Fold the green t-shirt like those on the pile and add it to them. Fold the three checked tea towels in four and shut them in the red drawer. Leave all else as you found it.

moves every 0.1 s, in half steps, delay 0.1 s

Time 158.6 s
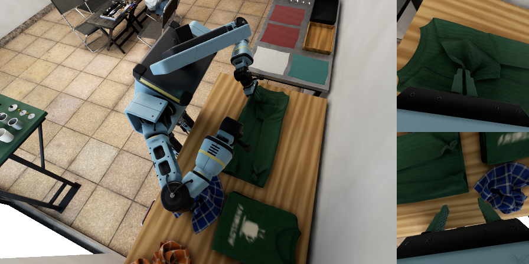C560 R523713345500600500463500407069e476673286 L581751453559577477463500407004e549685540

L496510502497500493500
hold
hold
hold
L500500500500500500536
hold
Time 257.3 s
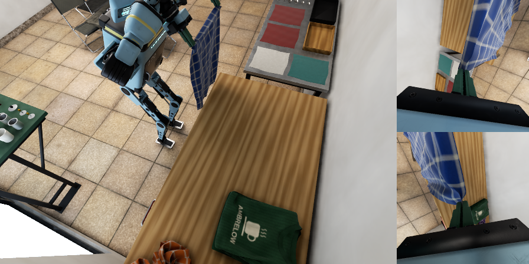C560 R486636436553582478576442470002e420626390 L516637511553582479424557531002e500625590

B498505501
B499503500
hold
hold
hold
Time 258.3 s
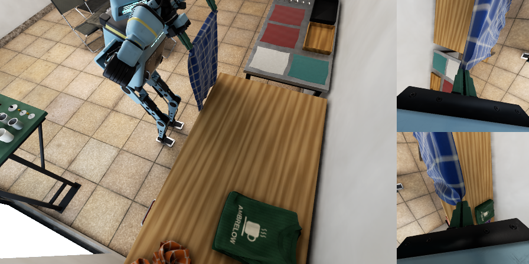C560 R482646441548586481580449469002e420629391 L512646516548586481420551532002e502629595

R485596504509500521500e506536482 L486596505509500521500e517534507
R489594505509500521500e509540484 L490594503509500521500e521538505
R490588503508500520500e511538485 L493588503508500520500e518540503
R493578503507500517500e511538488 L495580504507500517500
R494560501505500514500e505528489 L496562502505500514500
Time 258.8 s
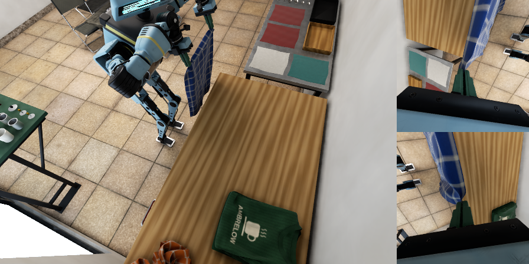C560 R479671443530595488588467465002e422639386 L508672517530595488412533535002e507639597

R497536500 L497534500
R499512502500500503500 L499510502500500503500
R499500502
hold
hold
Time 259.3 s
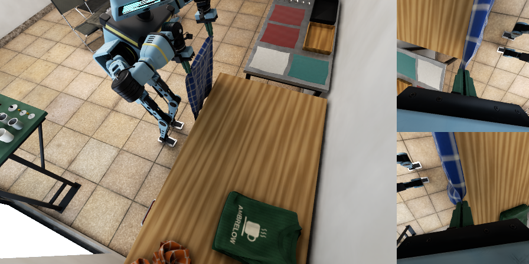C560 R478680443524597490590474464002e424643385 L507681518524597490410526535002e508643597

B507500500
B521500500
B536500501
B548500501
B555500502
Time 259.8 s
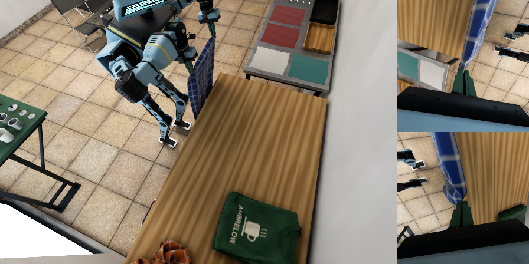C560 R484679440525596490590473465002e431643382 L514680515525596490410527535002e516643594

B556500502
R497498500 B553500501
B545500501
B532500501
B516500500
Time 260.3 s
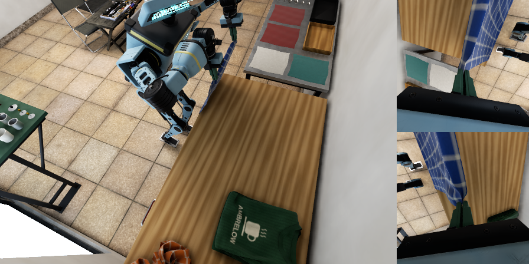C560 R514680429524597490590474465002e459643372 L543681504524597491410526535002e543643584

hold
hold
hold
hold
hold
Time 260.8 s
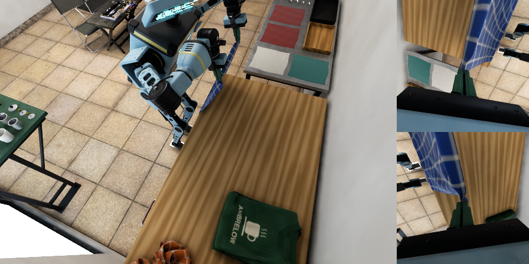C560 R516679428525596490590473465002e463643370 L545680503525596490410526535002e546643582

hold
hold
hold
hold
hold
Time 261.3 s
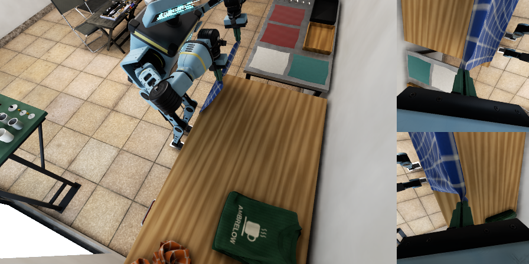C560 R517680428524597490590474465002e463643370 L546681503524597490410526535002e546643582

R514504495500500503500 L514504495500500503500
R528506488502500504500 L528506488502500504500
R539510484503500507500 L539510484503500507500
R543512482504500508500 L544512483504500508500
R547512480504500508500 L548512481504500508500
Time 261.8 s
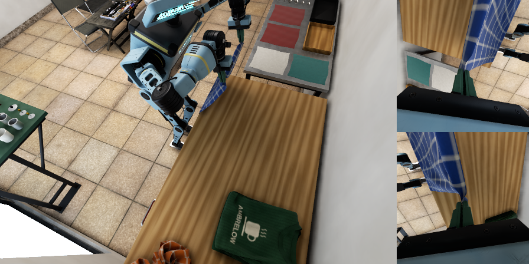C560 R522681426521597492591477465002e465645371 L551682501521597492409523535002e548645580

R551514477501500508500 L552514479504500508500
R554516477501500508500 L555514478501502508500
R558518478503500510500e529506518 L558516478503502510500e509508470
R559518476505502511500 L559518476503500510500e507502466
R559516476504502508500 L559518476504500508500e509508460
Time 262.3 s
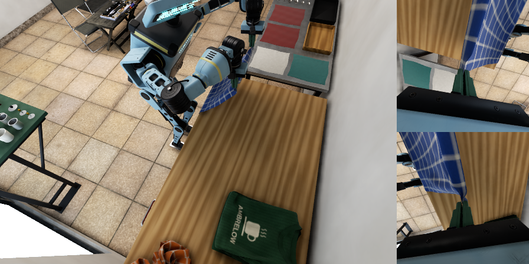C560 R536685420512599495592487464002e473648374 L566686495512599495408513537002e551648572

R558518478503500507500 L559518476504500508500e510512458
R558520478503500507500 L559520476503500507500
R555518478503500507500 L555518478502500504500
R552520479501500506500 L552520479502500504500
R548518481500500503500 L548518481502500504500
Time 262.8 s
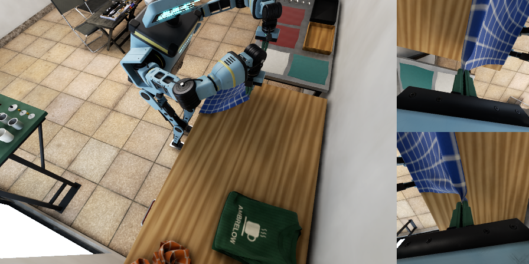C560 R553690413504600499593496463002e483651382 L582691488504600498407505537002e553651560

R542516483502500504500 L544518483502500504500
R538514485 L538514485502500504500
R531512488500500503500 L531512488500500503500
R517508493 L517506493
hold
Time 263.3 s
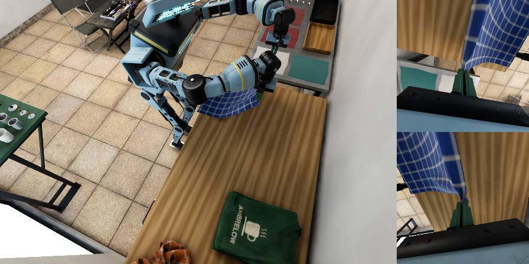C560 R564695409500600500593500463002e491654390 L593696484500600500407500537002e553654548

hold
hold
hold
R508518499500500497500 L508520499
R515538496498500496500 L515540496500500497500
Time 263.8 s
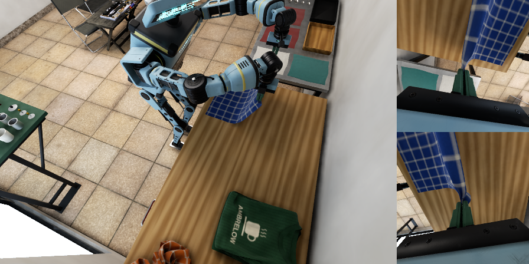C560 R564695409500600500593500463002e491654391 L594696483500600500407500537002e553654548

R516550494498500496500e504518498 L519550494497500493500e503518502
R516552494497500493500e501518496 L518552496497500493500e504518508
R515554496497500493500e500526493 L515554496497498493500e501522508
R511556498497500493500e499530492 L511556495496498492500
R508550496497500490500e495522486 L510550497496500492500
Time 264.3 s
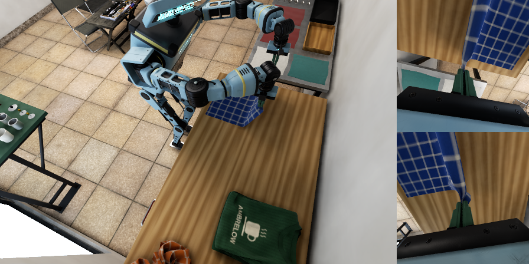C560 R569708407505600498593495463002e492660390 L598709482505600498407505537002e554660548

R504548498497500490500e489518485 L506548499497500490500
R503540500497500490500 L503540500497500490500
R496534502495500489500 L496532502495500489500
R475530511495500486500 L478530514495500486500
R458520521496498485500 L458520521493500485500
